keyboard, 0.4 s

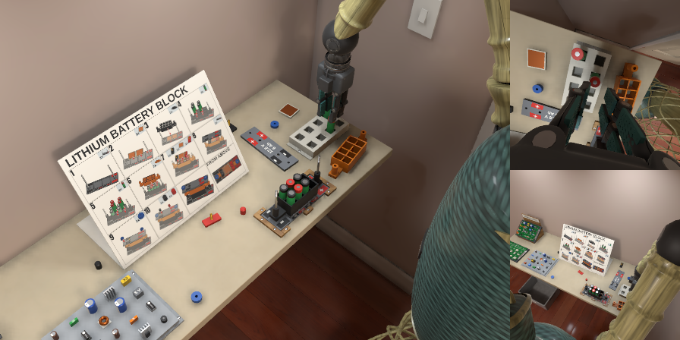R 201 996 1105, 0 100 -1, 72 -1 -70, 26. Camera 1964, 0 75 67, 100 0 0

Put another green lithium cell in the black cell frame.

> d7 f3 w14
